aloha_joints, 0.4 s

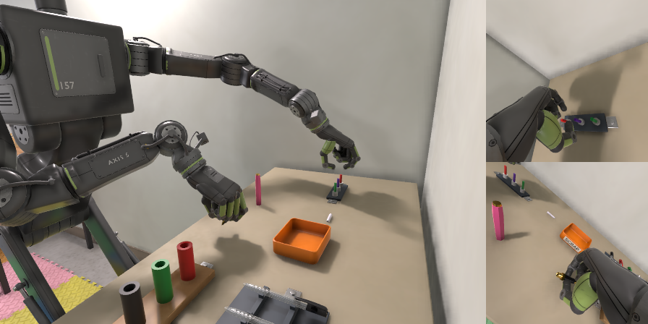R joints 31 9 -54 96 5 -79 50, 475 30 791, -1 7 -100, 99 14 0, 0, tips 17 36 106, 19 55 108, 6 45 63, -10 43 56, -22 41 51. L joints 80 41 -104 61 58 -46 65, 653 372 832, 0 0 -100, -90 -43 0, 11, tips 18 -28 107, 17 -66 108, 6 -43 74, -10 -40 66, -22 -39 60. Torso joints 417. Base. Camera 786 -435 1087, -47 84 -27, 88 48 -4
[1.402, 0.720, -1.823, 1.065, 1.008, -0.810, 1.142, 0.12, 0.018, -0.028, 0.107, 0.017, -0.066, 0.108, 0.006, -0.043, 0.074, -0.010, -0.040, 0.066, -0.022, -0.039, 0.060, 0.545, 0.154, -0.950, 1.676, 0.096, -1.381, 0.881, 0.00, 0.017, 0.036, 0.106, 0.019, 0.055, 0.108, 0.006, 0.045, 0.063, -0.010, 0.043, 0.056, -0.022, 0.041, 0.051, 0.417, 0.000, 0.000, 0.000]

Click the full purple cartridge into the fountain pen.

[1.401, 0.720, -1.823, 1.064, 1.007, -0.808, 1.144, 0.12, 0.018, -0.028, 0.107, 0.017, -0.066, 0.107, 0.006, -0.044, 0.074, -0.010, -0.040, 0.066, -0.021, -0.039, 0.060, 0.558, 0.259, -0.785, 1.879, 0.319, -1.437, 0.849, 0.00, 0.020, 0.052, 0.096, 0.022, 0.040, 0.098, 0.007, 0.044, 0.063, -0.010, 0.043, 0.056, -0.021, 0.041, 0.051, 0.418, 0.000, 0.000, 0.000]
